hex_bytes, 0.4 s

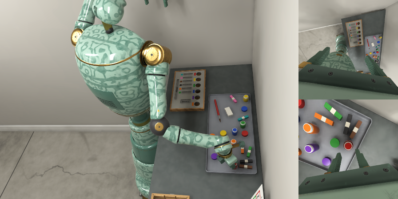R 105 1327 732, 16 98 8, 45 0 -89, 44. L -138 752 1385, 0 100 0, 84 0 -54, 110. Base. Camera 1390, -17 72 68, 97 23 0

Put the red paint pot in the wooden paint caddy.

8D182E86783B8016B59A8800800800800800800000800800800
